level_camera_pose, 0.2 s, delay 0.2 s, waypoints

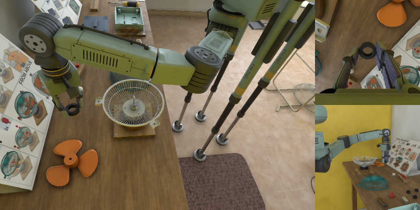R -220 486 371, 0 100 0, -76 0 -65, 40. Base. Camera 575, 8 77 63, 99 -10 0
R445622343500600500424500435040 B500500500

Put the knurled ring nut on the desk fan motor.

R451609343500600500436500423034 B499500500
